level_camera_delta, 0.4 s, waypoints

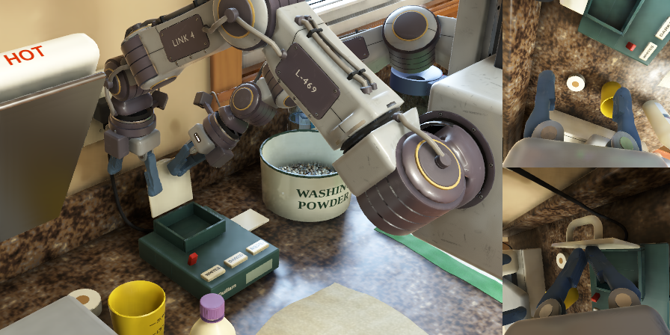R -121 627 1091, -73 68 0, 49 52 70, 0. L -176 579 978, -5 99 9, 80 10 -60, 72. Base. Camera 784, 1 50 87, 100 -1 0

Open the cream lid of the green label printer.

R538477508499500499501 L463549464499494497500 B500500500
